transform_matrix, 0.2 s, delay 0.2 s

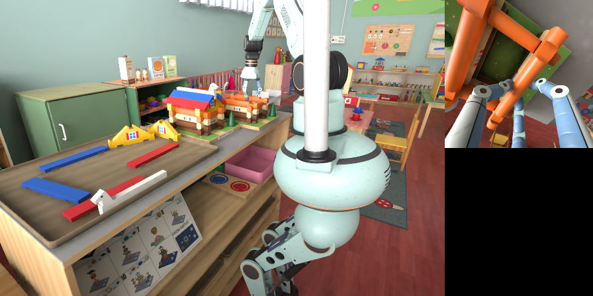R 379 -350 933, 1 2 -100, 3 -100 -2, 29, tips 0 -18 148, 19 15 148, -22 13 147. Base. Camera -218 783 1197, 51 -76 -40, -83 -56 1
matrix: 0.999 0.030 0.012 0.379 0.030 -0.999 0.018 -0.350 0.013 -0.017 -1.000 0.933; gripper: 0.029; thumb: 0.000 -0.018 0.148; index: 0.019 0.015 0.148; middle: -0.022 0.013 0.147
base: 0.000 0.000 0.000

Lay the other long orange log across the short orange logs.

matrix: 0.999 0.039 0.012 0.380 0.039 -0.999 0.017 -0.350 0.013 -0.017 -1.000 0.927; gripper: 0.014; thumb: 0.000 0.009 0.134; index: 0.010 -0.005 0.140; middle: -0.013 -0.006 0.140
